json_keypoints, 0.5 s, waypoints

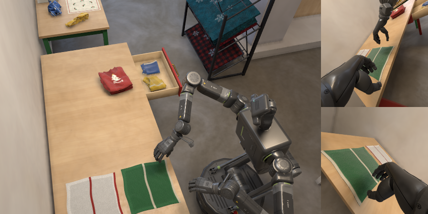R 589 -88 883, 16 6 -99, 92 35 17, 46, tips 15 16 124, 21 77 125, 4 77 125, -13 77 122, -27 80 110. L 481 152 923, 15 -15 -98, -70 68 -21, 40, tips 15 -20 124, 21 -74 125, 4 -75 125, -13 -75 121, -27 -77 109. Base. Camera 946 644 2383, -24 -57 -78, -95 32 6
{"right": {"points": [569.4, -95.2, 1001.2, 558.4, -99.3, 877.3, 619.0, -76.4, 888.6], "thumb": [14.7, 16.2, 124.2], "index": [21.1, 76.8, 125.5], "middle": [3.9, 77.0, 125.2], "ring": [-12.8, 77.5, 121.8], "little": [-27.1, 79.6, 109.6]}, "left": {"points": [463.2, 170.2, 1039.9, 459.8, 172.8, 916.4, 501.8, 132.1, 928.8], "thumb": [15.2, -19.7, 124.0], "index": [21.0, -74.4, 125.2], "middle": [3.7, -74.6, 125.2], "ring": [-12.6, -74.9, 121.3], "little": [-27.5, -77.0, 109.2]}, "base": [0.0, 0.0, 0.000]}

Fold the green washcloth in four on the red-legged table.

{"right": {"points": [569.5, -95.7, 1001.1, 558.4, -99.6, 877.2, 619.1, -76.8, 888.5], "thumb": [14.6, 16.4, 124.2], "index": [21.2, 77.4, 125.5], "middle": [3.8, 76.9, 125.2], "ring": [-12.9, 77.3, 121.8], "little": [-27.2, 79.4, 109.6]}, "left": {"points": [463.3, 169.6, 1040.0, 459.9, 172.3, 916.4, 501.9, 131.7, 928.8], "thumb": [15.3, -19.3, 124.0], "index": [20.9, -74.0, 125.4], "middle": [3.7, -74.9, 125.3], "ring": [-12.6, -74.7, 121.2], "little": [-27.4, -76.9, 109.2]}, "base": [-0.2, 13.8, 0.007]}
